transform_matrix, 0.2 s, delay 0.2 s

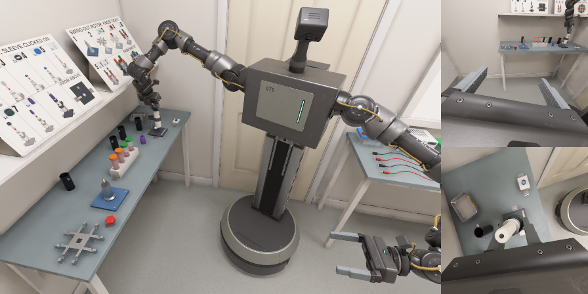R 170 -729 180, -40 -13 -91, -31 95 0, 35. L 511 350 230, 31 -93 -20, -94 -27 -20, 110. Base. Camera 972 235 828, -67 -42 -61, -55 83 4
right matrix: -0.862 -0.309 -0.402 0.170 -0.280 0.951 -0.132 -0.729 0.423 -0.001 -0.906 0.180; gripper: 0.035
left matrix: -0.137 -0.941 0.309 0.511 -0.251 -0.269 -0.930 0.350 0.958 -0.205 -0.200 0.230; gripper: 0.110
base: 0.000 0.000 0.000

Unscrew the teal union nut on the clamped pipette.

right matrix: -0.693 -0.644 -0.323 0.168 -0.584 0.765 -0.273 -0.728 0.423 -0.001 -0.906 0.180; gripper: 0.000
left matrix: -0.137 -0.941 0.309 0.511 -0.251 -0.269 -0.930 0.350 0.958 -0.205 -0.199 0.230
